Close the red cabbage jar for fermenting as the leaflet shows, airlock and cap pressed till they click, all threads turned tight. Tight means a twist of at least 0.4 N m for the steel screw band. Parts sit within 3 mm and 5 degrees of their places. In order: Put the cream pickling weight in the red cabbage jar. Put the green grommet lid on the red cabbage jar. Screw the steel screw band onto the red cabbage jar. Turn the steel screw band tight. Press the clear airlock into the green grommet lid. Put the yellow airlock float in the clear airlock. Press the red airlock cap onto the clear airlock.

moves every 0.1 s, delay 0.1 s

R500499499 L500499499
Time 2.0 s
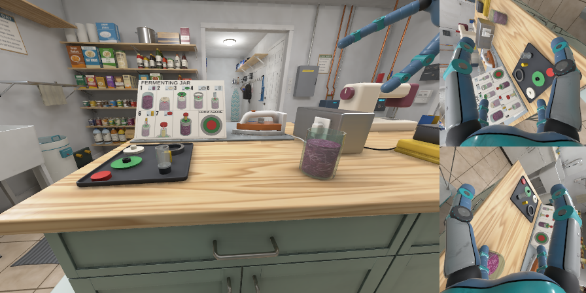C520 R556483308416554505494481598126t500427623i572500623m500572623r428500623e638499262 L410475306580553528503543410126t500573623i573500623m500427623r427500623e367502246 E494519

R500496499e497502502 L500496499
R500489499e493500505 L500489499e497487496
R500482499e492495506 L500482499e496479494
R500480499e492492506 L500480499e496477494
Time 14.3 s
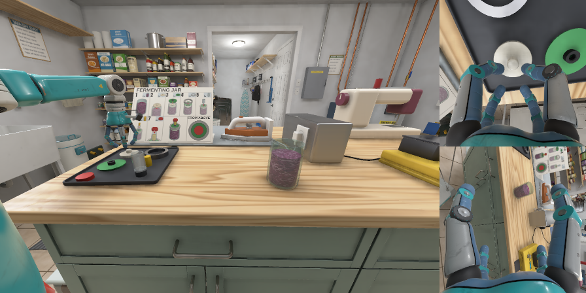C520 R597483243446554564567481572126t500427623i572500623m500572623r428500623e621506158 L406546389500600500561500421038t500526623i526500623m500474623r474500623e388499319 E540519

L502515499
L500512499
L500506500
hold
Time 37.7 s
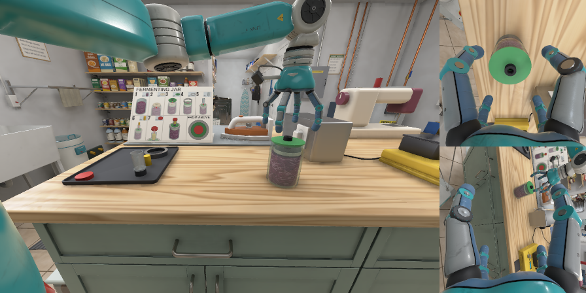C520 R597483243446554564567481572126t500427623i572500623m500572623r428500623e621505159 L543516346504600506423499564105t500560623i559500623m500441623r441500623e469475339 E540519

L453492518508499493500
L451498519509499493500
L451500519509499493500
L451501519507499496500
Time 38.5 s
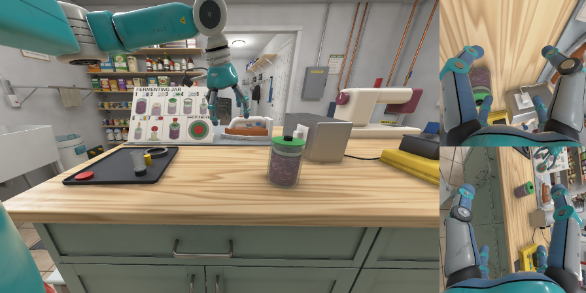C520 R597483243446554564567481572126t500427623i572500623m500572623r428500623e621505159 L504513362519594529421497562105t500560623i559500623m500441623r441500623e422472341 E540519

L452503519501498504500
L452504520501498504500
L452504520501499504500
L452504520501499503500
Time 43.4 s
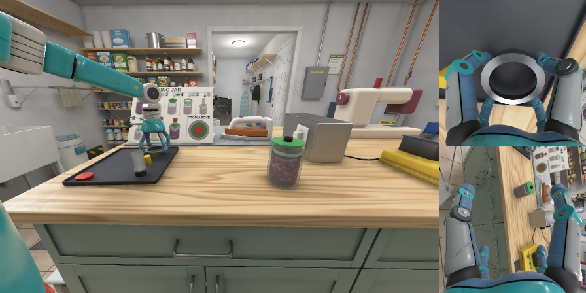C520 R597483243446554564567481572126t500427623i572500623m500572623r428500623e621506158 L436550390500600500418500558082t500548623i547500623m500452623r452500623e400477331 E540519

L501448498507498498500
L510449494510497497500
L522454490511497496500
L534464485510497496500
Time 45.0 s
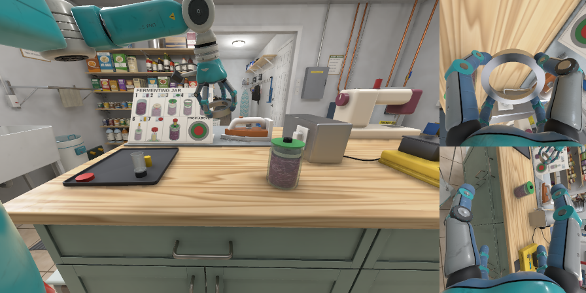C520 R597484243446554564567481572126t500427623i572500623m500572623r428500623e620506158 L501509365518594530410503543082t500548623i547500623m500452623r452500623e419471340 E540519

L549488479497497495500
L549489479494497500500
L550489480492497505500
L550491480491497507500
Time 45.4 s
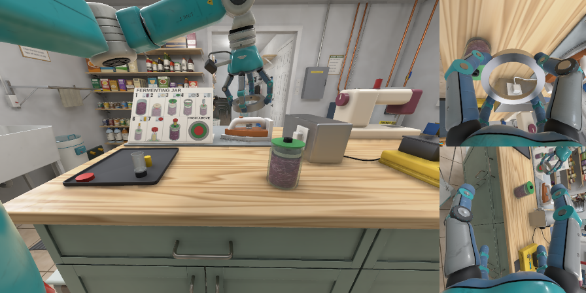C520 R597484243446554564567481572126t500427623i572500623m500572623r428500623e621506158 L522505357519595524408509538082t500548623i547500623m500452623r452500623e440473344 E540519

L550493480491497507500
L548502481490497507500
L543511483489496508500
L528519488490497507500
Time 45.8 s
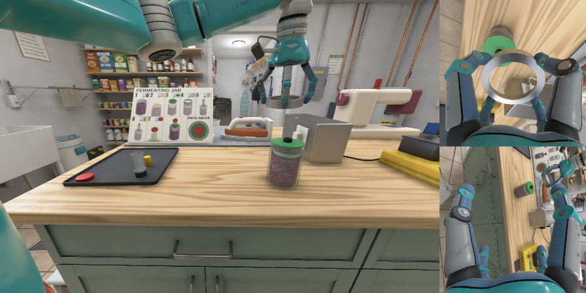C520 R597484243446554564567481572126t500427623i572500623m500572623r428500623e620506158 L543505348507599510405504532082t500548623i547500623m500452623r452500623e467471340 E540519

L512521495492498505500
L501514499496498503500
hold
hold
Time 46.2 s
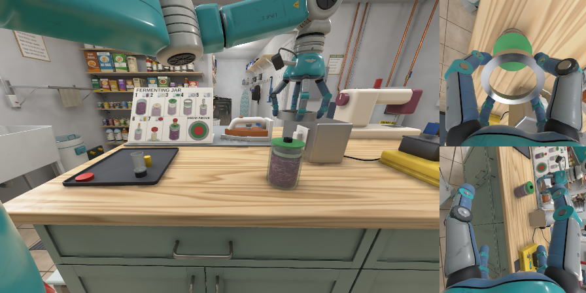C520 R597484243446554564567481572126t500427623i572500623m500572623r428500623e620506158 L549512346500600500404500529082t500548623i547500623m500452623r452500623e479473335 E540519

Li449499478m501551478r551499479
L499500500i449499478m501551478r551499479
L495510498i449499478m501551478r551499479
L492521495i449499478m501551478r551499479
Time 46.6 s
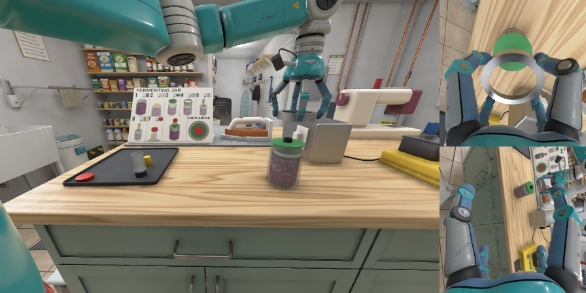C520 R597484243446554564567481572126t500427623i572500623m500572623r428500623e620506158 L549512346500600500404500529082t500548623i547500623m500452623r452500623e479473335 E540519

L491526495i449499478m501551478r551499479
L493524496i449499478m501551478r551499479
L496520497i449498478m501551478r551499479
L499517498i449498478m501551478r551498479
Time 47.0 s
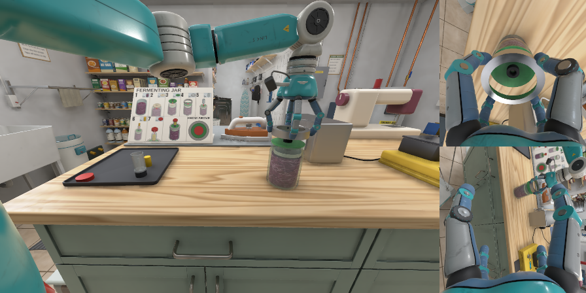C520 R597484243446554564567481572126t500427623i572500623m500572623r428500623e620506158 L546523344500600500404500529082t500548623i547500623m500452623r452500623e475479337 E540519

L500515499i449498478m501551478r551498479
L499513500i449498478m501551478r551498479
L499507500i449498478m502551478r551498479
Li449498479m502551479r551498479
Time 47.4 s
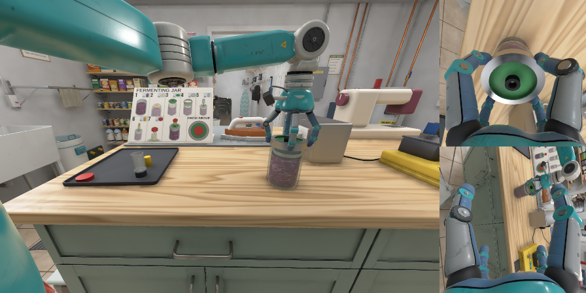C520 R597484243446554564567481572126t500427623i572500623m500572623r428500623e620506158 L546529344500600500404500529082t500548623i547500623m500452623r452500623e474483337 E540519

L500503499i450498479m502551479r551498479
Li450498479m502551479r551498479
L500502499500503500500i450498479m502551479r551498479
L500503499500514500500i450498479m502551479r551498479
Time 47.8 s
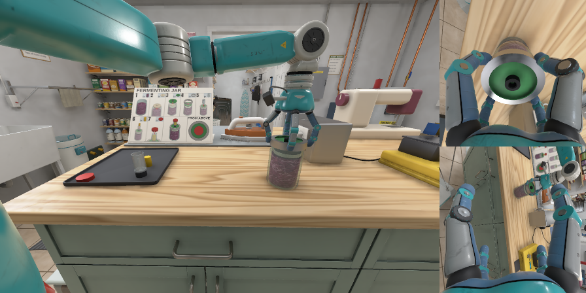C520 R597484243446554564567481572126t500427623i572500623m500572623r428500623e621506158 L546529344500600500404500529082t500548623i547500623m500452623r452500623e474483337 E540519

L500503499500527500500i450498479m502551479r551498479
L500503499500540500500i449498479m502551479r551498479
L500503499500550500500i450498479m502551479r551498479
L500503499500555500500i449498479m502551479r551498479
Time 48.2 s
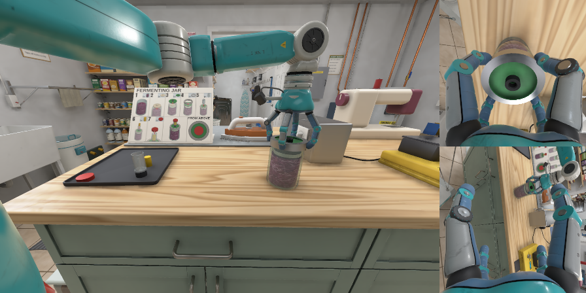C520 R597484243446554564567481572126t500427623i572500623m500572623r428500623e621506159 L546529345500600500427500568082t500548623i547500623m500452623r452500623e474483337 E540519

L500503499500556500500i449498479m502551479r551498479
L500503499500555500500i449498478m502551478r551498479
L500503499500555500500i449498478m502551478r551498479
L500503499500555500500i449498478m502551479r551498479
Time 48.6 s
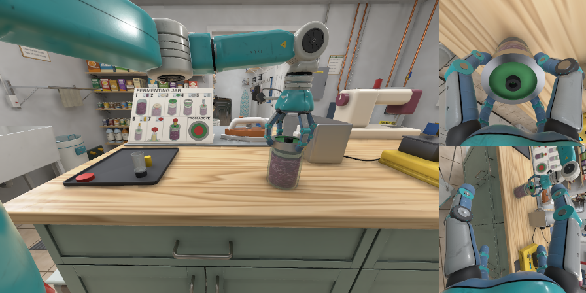C520 R597484243446554564567481572126t500427623i572500623m500572623r428500623e621506159 L546530345500600500499500600082t500548623i547500623m500452623r452500623e474481337 E540519

L500503499500556500500i449498478m502551479r551498479
L500503499499556500500i449498478m502551478r551498479
L500503498499556500500i449498478m502551478r551498479
L500503498500555500500i449498478m502551478r551498479
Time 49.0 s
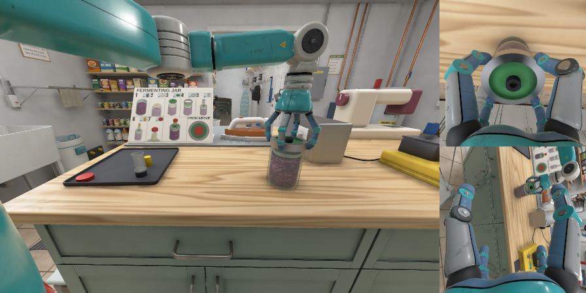C520 R597484243446554564567481572126t500427623i572500623m500572623r428500623e621506159 L546530345500600500572500570082t500548623i547500623m500452623r452500623e474481338 E540519

L500503498500555500500i449498478m502551479r551498479
L500503499499555501500i449498478m502551479r551498479
L499503499499556501500i449498478m502551479r551498479
L499503498500555500500i449498478m502551478r551498479
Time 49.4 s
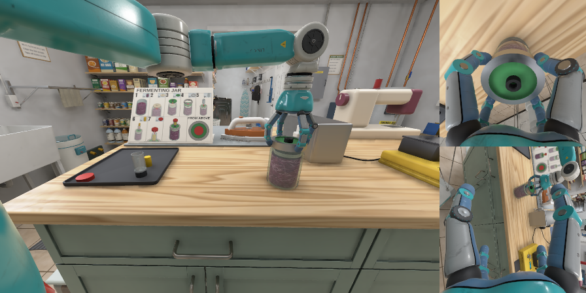C520 R597484243446554564567481572126t500427623i572500623m500572623r428500623e621506159 L546530345500600500600500497082t500548623i547500623m500452623r452500623e474480338 E540519

L499503498500556500500i449498478m502551479r551498479
L499503499499555501500i449498478m502551479r551498479
L499503499499555501500i449498478m502551479r551498479
L499503499500555501500i449498478m502551479r551498479
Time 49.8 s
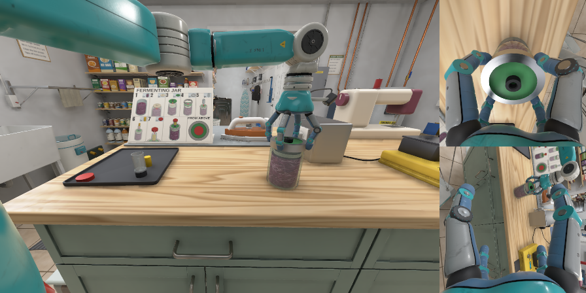C520 R597484243446554564567481572126t500427623i572500623m500572623r428500623e620506159 L546530345501600500566499425082t500548623i547500623m500452623r452500623e474479338 E540519

L499503499500555501500i449498478m502551479r551498479
L499503499500556501500i449498478m502551478r551498479
L499503499500555501500i449498478m502551478r551498479
L499503499500555501500i449498478m502551478r551498479
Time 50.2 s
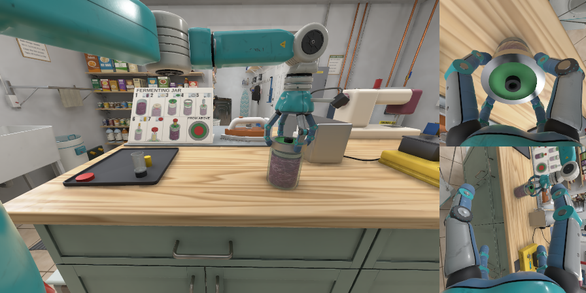C520 R597484243446554564567481572126t500427623i572500623m500572623r428500623e620506159 L546530344501600500492500400082t500548623i547500623m500452623r452500623e474479338 E540519

L499503499500556501500i449498478m502551478r551498479
L499503499500556501500i449498478m502551478r551498479
L499503499500554501500i449497478m502551478r551497479
L499503499500546500500i449497478m502551478r551497479
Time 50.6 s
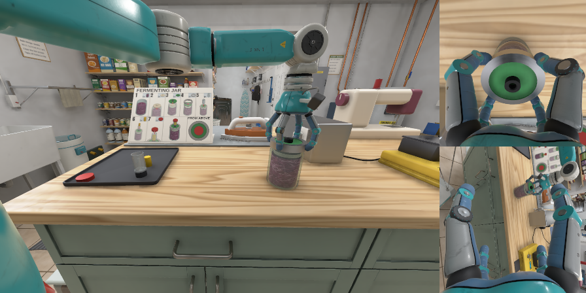C520 R597484243446554564567481572126t500427623i572500623m500572623r428500623e620506159 L546530344500600500422500438082t500548623i547500623m500452623r452500623e474478338 E540519

L499503499500536500500i449497478m502551478r551497479
L499503499500521501500i449497478m502551478r551497479
Li449497478m502552478r551497479
Li449497478m502552478r551497479
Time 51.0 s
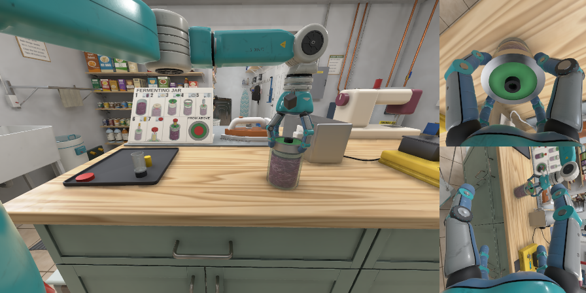C520 R597484243446554564567481572126t500427623i572500623m500572623r428500623e620506159 L546530344500600499403500476082t500548623i547500623m500452623r452500623e474478338 E540519

Li449497478m502552478r551497479
L499502500t500473494i459498487m502541487r541498488
L499500500t500490500i485499499m501515499r515499499
L499498499t500501500i501500500m500499500r499500500
L499497499t500502500i502500500m500498500r498500500
Lt500503500i503500500m500497500r497500500
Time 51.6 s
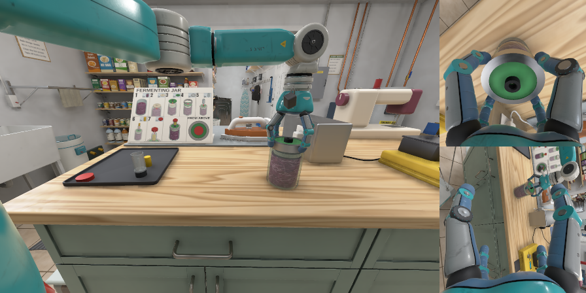C520 R597484243446554564567481572126t500427623i572500623m500572623r428500623e620506158 L546530344500600499403500476085t500549623i549500623m500450623r450500623e474478337 E540519

Lt500504500i503500500m500497500r497500500
L499498499501498500500t500510500i510500500m500490500r490500500
L499499500501488500500t500508500i508500500m500492500r492500500
L500499500500475500500t500505500m500494500r495500500
L500498500500462499500i502500500m500499500
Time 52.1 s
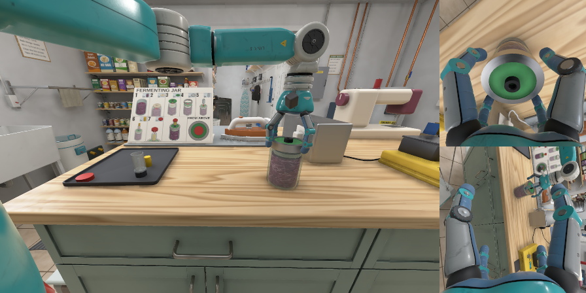C520 R597484243446554564567481572126t500427623i572500623m500572623r428500623e620506158 L546530344500600500405500469102t500558623i557500623m500443623r442500623e474477338 E540519

L499498499500453499500
L499499499500449500500
L500499499500449500500e501506499
L500498499500449500500
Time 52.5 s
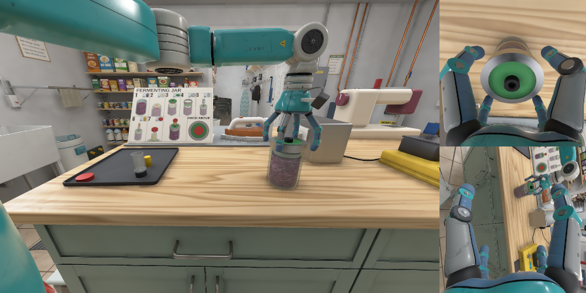C520 R597484243446554564567481572126t500427623i572500623m500572623r428500623e620506158 L546530344500600500443500418104t500559623i559500623m500441623r441500623e474478338 E540519

L499499499501449500500
L499499500501449500500
L499499500500449500500
L499498500500448500500
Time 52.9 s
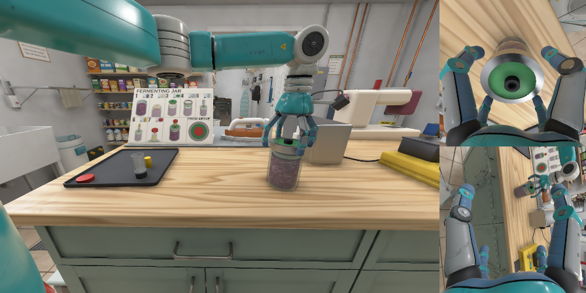C520 R597485243446554564567481572126t500427623i572500623m500572623r428500623e620507158 L546531344500600500515500401104t500559623i559500623m500441623r441500623e474480337 E540519

L499498499501449500500
L500498499501449500500
L500499499500449499500
L499499499500449499500
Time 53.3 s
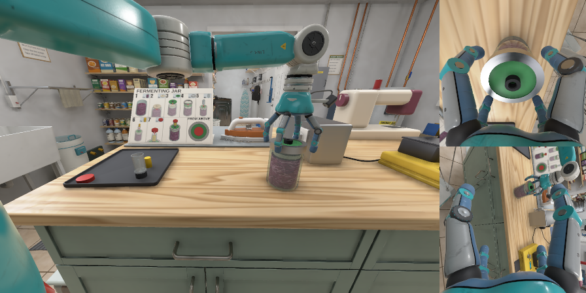C520 R597485243446554564567481572126t500427623i572500623m500572623r428500623e620507158 L546531344500600500579500439104t500559623i559500623m500441623r441500623e474480337 E540519

L499498500500449500500
L499498500500449500500
L500499499501450500500
L499499499501457500500
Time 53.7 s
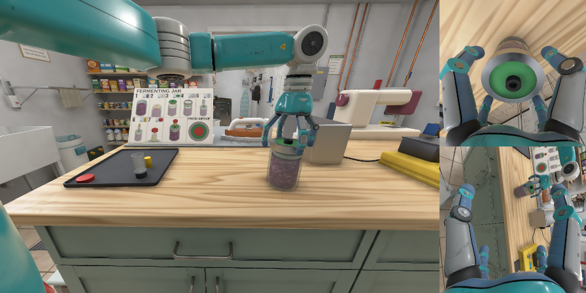C520 R597485243446554564567481572126t500427623i572500623m500572623r428500623e620507158 L546531344500600500599500510104t500559623i559500623m500441623r441500623e474481337 E540519

L499499499500468500500
L499499499500482500500
hold
L500498499500499500500
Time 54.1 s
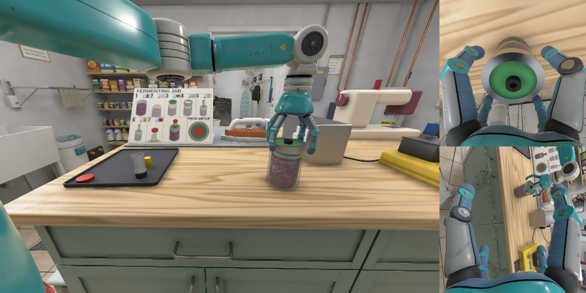C520 R597485243446554564567481572126t500427623i572500623m500572623r428500623e620507158 L546531344500600500583500556104t500559623i559500623m500441623r441500623e474481337 E540519

hold
Lt500495500i495500500m500504500r504500500
L499499500t500494500m500505500r505500500
Li495500500m500505500r505500500
Li494500500m500505500r505500500
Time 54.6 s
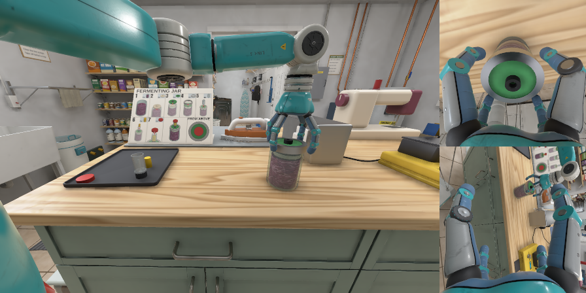C520 R597485243446554564567481572126t500427623i572500623m500572623r428500623e620507158 L546531344500600500582500557098t500555623i556500623m500444623r444500623e474481337 E540519

Li494500500m500505500r505500500
Lt500499500i494500500m500505500r505500500
Lt500498500i494500500m500505500r505500500
Lt500497500i500500501m500505500r505500500
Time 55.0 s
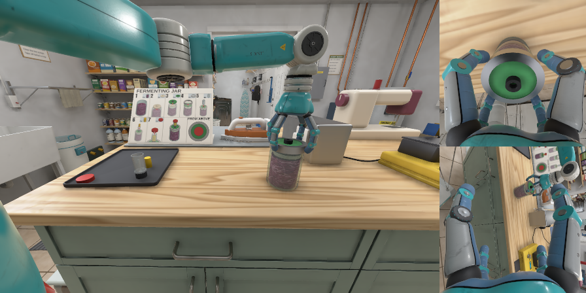C520 R597485243446554564567481572126t500427623i572500623m500572623r428500623e620507158 L546531344500600500582500557090t500553623i550500623m500449623r449500623e474481337 E540519

Lt500496500m500501500r501500500
Lt500496500
Lt500494500i490500499m500510500r510500500
Lt500480498i468500494m500532494r532500494
Lt500467492i452500483m500549482r549500483
Lt500463489i448500479m500553477r553500478
Lt500463489
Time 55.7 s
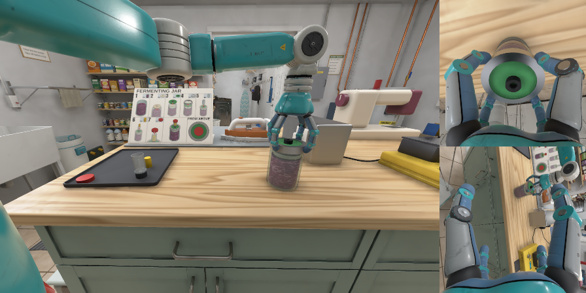C520 R597485243446554564567481572126t500427623i572500623m500572623r428500623e620507158 L546531344500600500583500556083t500548623i548500623m500452623r452500623e474481337 E540519

hold
Lm500552478
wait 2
L499503499
L499508499
L499512499
L499515499500502501500
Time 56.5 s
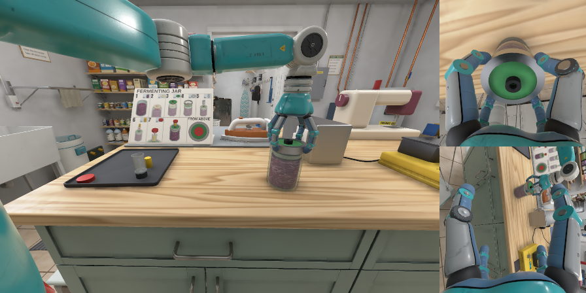C520 R597485243446554564567481572126t500427623i572500623m500572623r428500623e620507158 L546531345501600500582499557082t500548623i548500623m500452623r452500623e474482338 E540519

L499515499499510501500
L499515499499520501500
L499515499500530501500
L499515499500537501500
